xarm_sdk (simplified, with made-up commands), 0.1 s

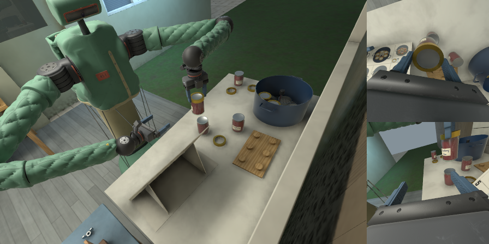R 542 18 991, -17 98 -14, 99 17 0, 110. L 618 221 1058, 0 -1 -100, 29 96 -1, 72. Base. Camera 1179 -262 1621, -60 40 -70, 66 74 -14
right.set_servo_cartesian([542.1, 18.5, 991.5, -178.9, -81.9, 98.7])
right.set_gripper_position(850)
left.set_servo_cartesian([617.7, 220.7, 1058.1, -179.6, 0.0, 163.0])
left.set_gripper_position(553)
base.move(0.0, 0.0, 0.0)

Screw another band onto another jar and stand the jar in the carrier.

right.set_servo_cartesian([541.6, 18.3, 990.8, -178.7, -82.0, 98.7])
left.set_servo_cartesian([656.9, 275.4, 1059.6, -180.1, 0.2, 185.4])
left.set_gripper_position(473)
base.move(0.0, -0.1, 0.0)
